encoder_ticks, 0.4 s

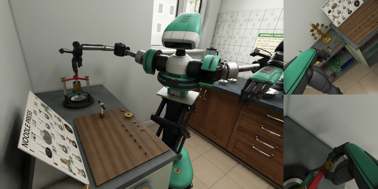R joints -4 102 11 72 65 -97 95, 373 -720 235, 0 0 -100, -39 -92 0, 21, tips 16 29 124, 24 66 125, 6 64 125, -11 43 56, -22 42 51. L joints 79 123 -48 121 128 -72 -25, 322 412 321, 1 0 -100, -87 50 -1, 96, tips 15 12 123, 21 -106 124, 4 -106 125, -13 -107 122, -28 -104 102. Torso joints 231. Base. Camera 1003 339 539, -77 -51 -39, -57 82 5
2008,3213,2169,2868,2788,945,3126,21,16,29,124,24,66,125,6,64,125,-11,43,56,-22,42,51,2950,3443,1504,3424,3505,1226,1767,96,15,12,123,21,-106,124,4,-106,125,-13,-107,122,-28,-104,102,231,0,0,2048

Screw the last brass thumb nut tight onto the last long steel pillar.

1684,3407,2198,2609,3114,920,3337,6,17,40,121,23,60,123,6,60,124,-10,43,56,-22,42,51,2951,3444,1507,3428,3504,1226,1771,96,15,12,123,21,-106,124,4,-106,125,-13,-107,122,-28,-104,102,231,0,0,2048
